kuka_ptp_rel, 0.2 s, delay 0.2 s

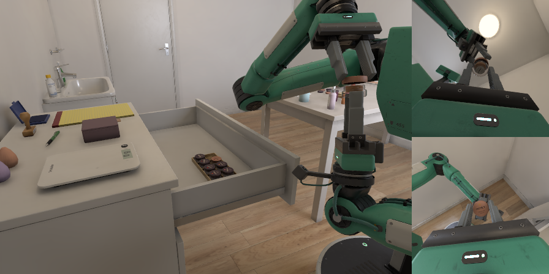R joints 74 21 -40 123 -102 93 22, 477 17 388, 29 66 -69, 92 -39 1, 38. L joints 70 30 -97 103 57 88 145, 481 26 343, -13 -28 95, 66 69 30, 38. Torso joints 527. Camera 898 341 461, -35 -86 -38, -92 39 -3

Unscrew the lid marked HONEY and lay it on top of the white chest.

R: PTP_REL {A1 1.03, A2 0.21, A3 0.74, A4 -0.21, A5 0.98, A6 0.73, A7 0.65}
R: GRIP(28.2)
L: GRIP(0.4)
